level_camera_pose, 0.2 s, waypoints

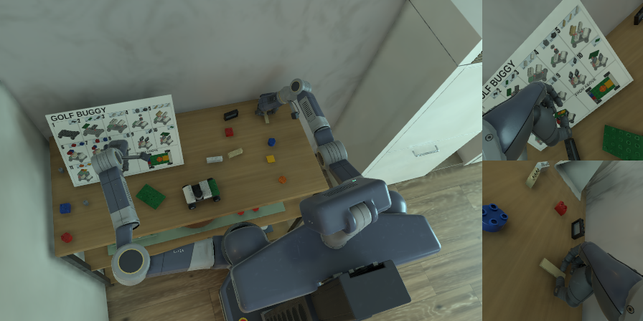R 212 1264 917, -2 98 21, -99 0 -13, 4, tips 17 30 109, 20 55 109, 6 43 67, -9 40 60, -21 40 54. L -310 1116 577, 0 100 0, 17 0 -99, 11, tips 17 -29 107, 18 -65 108, 6 -43 74, -10 -40 66, -22 -39 59. Base. Camera 1268, 8 88 47, 100 -9 0
R553816479498598521401500487004t500500500i500500500m500500500r500500500l500500500 L422779394500600500517500401011t500500500i500500500m500500500r500500500l500500500 B500500500

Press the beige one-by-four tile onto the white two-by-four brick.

R553817479497598521401500487014t500494501i498508499m500500503r500500502l500500501 L423779394500600500515500401012r500500499l501500499
